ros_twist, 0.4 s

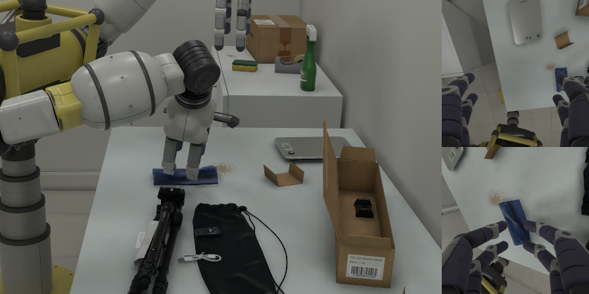R 682 -187 80, -29 47 -83, 16 -84 -53, 40, tips 29 -33 235, 29 33 234, -29 33 234, -29 -32 234. L 648 188 324, 0 0 -100, 30 -95 0, 202, tips 29 117 235, 29 -117 235, -29 -117 235, -29 117 235. Camera 1399 -1693 724, -36 87 -35, 92 39 3

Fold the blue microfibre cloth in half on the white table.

right_twist: {linear: {x: 0.030, y: 0.052, z: 0.014}, angular: {x: -0.70, y: 0.19, z: -0.99}}
right_gripper: {position: 0.040}
right_thumb: {thumb_x: 0.000, thumb_y: 0.000, thumb_z: 0.000}
right_index: {index_x: 0.000, index_y: 0.000, index_z: 0.000}
right_middle: {middle_x: 0.000, middle_y: 0.000, middle_z: 0.000}
right_ring: {ring_x: 0.000, ring_y: 0.000, ring_z: 0.000}
left_twist: {linear: {x: 0.000, y: 0.000, z: 0.000}, angular: {x: 0.00, y: 0.00, z: 0.00}}
left_gripper: {position: 0.202}
left_thumb: {thumb_x: 0.000, thumb_y: 0.000, thumb_z: 0.000}
left_index: {index_x: 0.000, index_y: 0.000, index_z: 0.000}
left_middle: {middle_x: 0.000, middle_y: 0.000, middle_z: 0.000}
left_ring: {ring_x: 0.000, ring_y: 0.000, ring_z: 0.000}
